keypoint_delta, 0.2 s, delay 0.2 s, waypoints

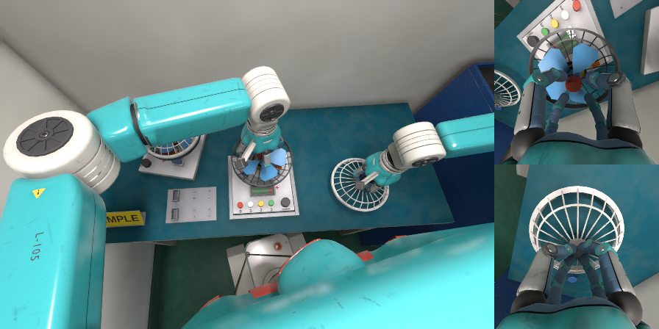R 320 608 198, 0 100 0, 20 0 98, 8, tips 0 -10 122, 12 0 122, 0 12 122, -10 0 122. L 22 517 243, 0 100 0, -96 0 -29, 39, tips 0 26 123, 27 0 123, 0 -26 123, -27 0 123. Base. Camera 694, -2 93 38, 100 2 0

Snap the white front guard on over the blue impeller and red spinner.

R460400510502500508498500492t500526479i463501465m501462464r535501467 L420480479493500494507500510t500505500i504500500m500495500r496500500 B500500500
